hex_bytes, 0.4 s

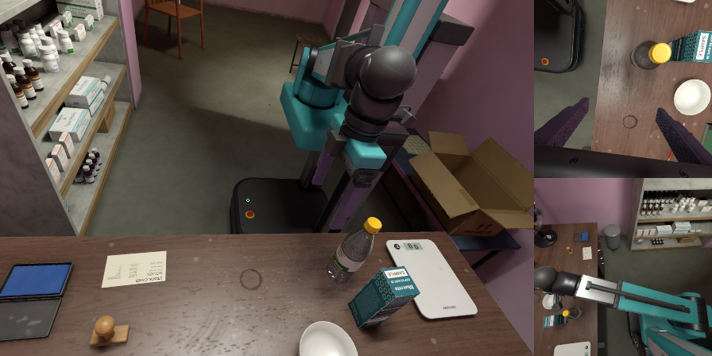R 206 396 387, 1 100 -4, 15 -4 -99, 113. Camera 796, 13 67 73, 98 -19 0

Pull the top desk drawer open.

40B6349C272380C7FD2E0
